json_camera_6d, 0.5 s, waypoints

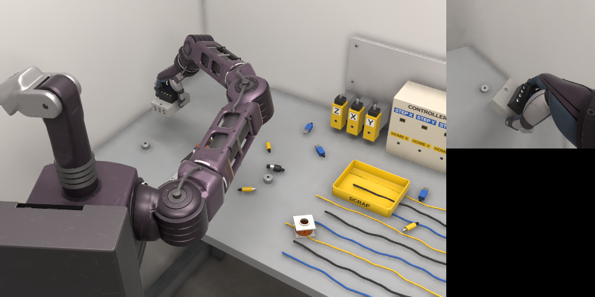R -136 -128 1611, 4 78 62, -82 -34 47, 53, tips 14 8 104, 17 74 106, 3 73 105, -11 73 102, -23 72 91. Base. Camera 1042, -4 -77 -63
{"arm": {"position": [-0.136, -0.128, 1.611], "rotation": [-0.577, 0.526, -0.625, -0.816, -0.335, 0.471], "gripper": 0.053, "thumb": [0.014, 0.008, 0.104], "index": [0.017, 0.074, 0.106], "middle": [0.003, 0.073, 0.105], "ring": [-0.011, 0.073, 0.102], "little": [-0.023, 0.072, 0.091]}, "base": [0.000, 0.000, 0.000]}

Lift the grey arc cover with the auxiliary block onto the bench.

{"arm": {"position": [-0.139, -0.063, 1.685], "rotation": [-0.566, 0.540, -0.622, -0.823, -0.330, 0.462], "gripper": 0.039, "thumb": [0.012, 0.028, 0.101], "index": [0.017, 0.065, 0.106], "middle": [0.003, 0.066, 0.104], "ring": [-0.010, 0.070, 0.102], "little": [-0.023, 0.071, 0.092]}, "base": [0.000, 0.000, 0.000]}
